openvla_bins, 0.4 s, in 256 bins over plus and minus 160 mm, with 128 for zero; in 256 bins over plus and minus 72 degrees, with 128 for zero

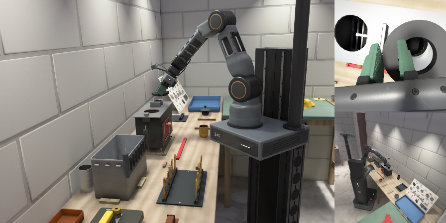R -40 -108 1579, -55 82 16, -10 -25 96, 24. Base. Camera 594, -4 -97 -26

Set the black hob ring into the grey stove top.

109 148 61 127 114 124 35 128 128 128
